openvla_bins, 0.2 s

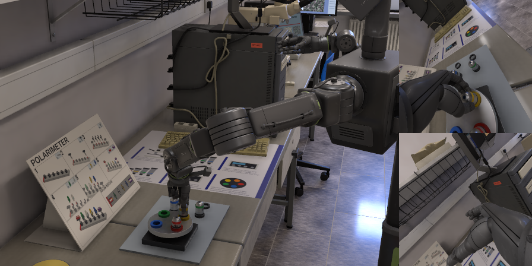R 311 -308 1910, -89 30 -34, -42 -27 87, 81, tips 13 -10 103, 18 89 104, 3 90 105, -11 90 102, -24 88 86. L -47 220 1587, 0 99 17, 5 17 -98, 19, tips 12 -24 104, 21 -55 105, 6 -57 106, -8 -34 48, -18 -34 43. Base. Camera 871, 0 -93 -36

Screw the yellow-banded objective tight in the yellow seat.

128 128 128 128 128 128 255 128 128 128 128 128 128 128 128 128 128 128 128 128 128 128 128 128 128 127 210 159 14 128 128 128 128 128 128 128 128 128 128 127 127 128 127 127 128 128 128
